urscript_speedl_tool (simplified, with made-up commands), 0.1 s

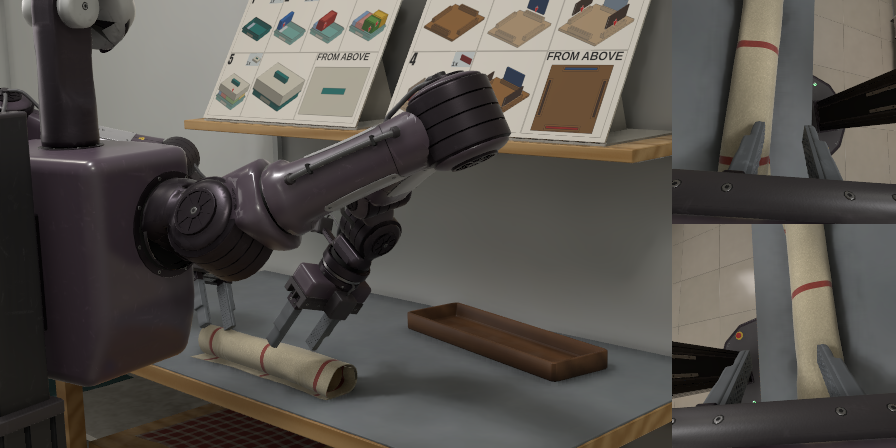R -75 445 1548, -54 81 25, 71 27 64, 65. L -202 451 1689, 18 81 -56, -71 -29 -64, 37. Base. Camera 521, -1 18 98, 100 4 0

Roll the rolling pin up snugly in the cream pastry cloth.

right: speedl(in_tool([0.130, 0.057, 0.081, -0.14, 0.13, -0.08]), a=5)
right: rq_move(96)
left: speedl(in_tool([-0.002, -0.001, -0.004, 0.00, 0.00, 0.00]), a=5)
left: rq_move(168)
set_base([0.000, 0.000, 0.00])
